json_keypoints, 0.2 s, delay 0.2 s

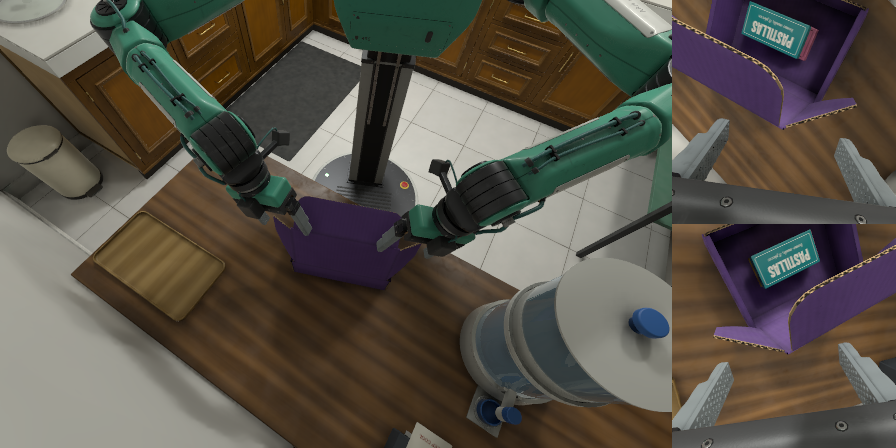R 637 -184 251, 9 34 -94, 26 90 35, 97. L 654 61 250, 5 -34 -94, -15 93 -35, 97. Base. Camera 910 -56 806, -46 -4 -89, -14 99 3
{"right": {"points": [625.7, -224.3, 363.8, 622.0, -236.5, 231.1, 651.9, -131.5, 271.7]}, "left": {"points": [648.0, 102.3, 362.9, 645.8, 115.6, 230.1, 663.1, 7.2, 270.5]}, "base": [0.0, 0.0, 0.000]}

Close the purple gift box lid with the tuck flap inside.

{"right": {"points": [602.4, -208.9, 329.4, 599.4, -215.2, 196.2, 646.4, -118.7, 241.5]}, "left": {"points": [625.0, 90.2, 328.5, 622.4, 97.2, 195.2, 657.6, -4.7, 240.5]}, "base": [-0.1, 0.1, 0.000]}
